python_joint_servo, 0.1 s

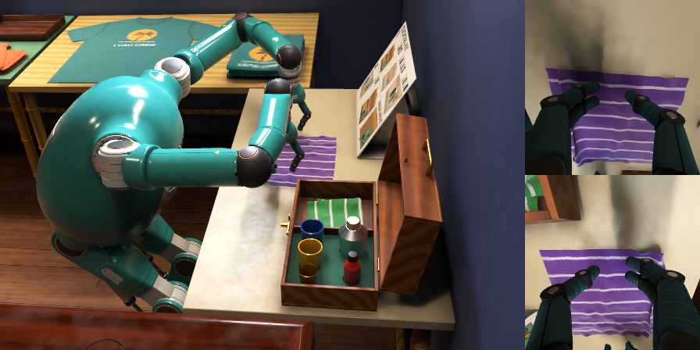R joints 122 38 -69 101 -85 96 91, 451 26 856, 1 0 -100, -100 2 -1, 36, tips 0 -27 146, 12 26 147, -12 26 147. L joints 110 87 -68 120 -79 91 59, 453 258 851, 0 1 -100, 100 -1 0, 36, tips 0 27 146, 12 -26 147, -12 -26 146. Torso joints 325. Base. Camera 640 -1384 1825, -14 81 -57, 99 13 -6
right.servo_j([2.123, 0.669, -1.201, 1.765, -1.479, 1.682, 1.592])
right.gripper.move(0.036)
right.move_thumb(0.000, -0.027, 0.146)
right.move_index(0.012, 0.026, 0.147)
right.move_middle(-0.012, 0.026, 0.147)
left.servo_j([1.920, 1.524, -1.179, 2.101, -1.378, 1.581, 1.034])
left.gripper.move(0.036)
left.move_thumb(0.000, 0.027, 0.146)
left.move_index(0.012, -0.026, 0.147)
left.move_middle(-0.012, -0.026, 0.146)
torso.move(0.325)
base.move(0.000, 0.000, 0.000)

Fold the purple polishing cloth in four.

right.servo_j([2.097, 0.656, -1.221, 1.769, -1.511, 1.658, 1.604])
left.servo_j([1.887, 1.518, -1.189, 2.116, -1.410, 1.545, 1.042])
left.gripper.move(0.035)
left.move_thumb(0.000, 0.027, 0.145)
